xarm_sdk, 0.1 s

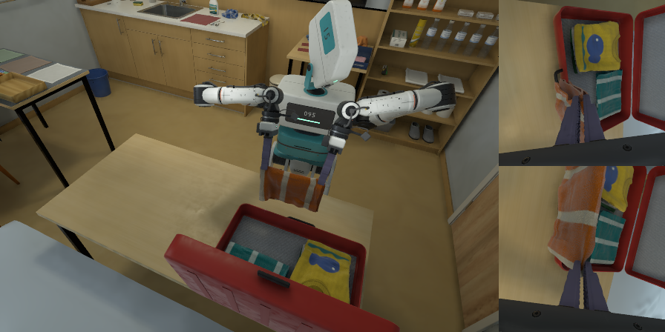R 450 -106 270, 51 9 -86, 86 -1 51, 7. L 453 108 271, 49 -9 -87, 87 -1 50, 7. Base. Camera 1178 58 968, -70 -21 -69, -32 95 3
right.set_servo_cartesian([449.6, -105.8, 270.1, 149.5, -4.4, 92.2])
right.set_gripper_position(43)
left.set_servo_cartesian([453.2, 107.8, 270.7, 150.2, 4.1, 87.1])
left.set_gripper_position(46)
base.move(0.0, 0.0, 0.0)

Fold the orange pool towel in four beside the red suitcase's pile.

right.set_servo_cartesian([449.6, -105.8, 270.1, 149.5, -4.3, 92.0])
right.set_gripper_position(30)
left.set_servo_cartesian([453.2, 108.6, 270.7, 150.1, 4.2, 87.0])
left.set_gripper_position(35)
base.move(0.0, 0.0, -2.2)
